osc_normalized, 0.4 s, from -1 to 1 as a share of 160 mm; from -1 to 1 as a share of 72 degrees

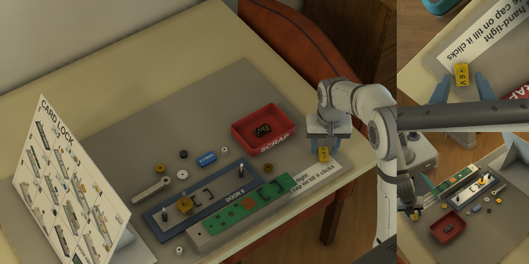R 520 -137 834, -1 0 -100, 48 88 0, 44. Camera -289 591 2261, 56 -25 -79, -45 -89 -3

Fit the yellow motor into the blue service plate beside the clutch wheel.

[0.002, -0.008, -0.092, 0.001, -0.003, -0.002, 0.67]
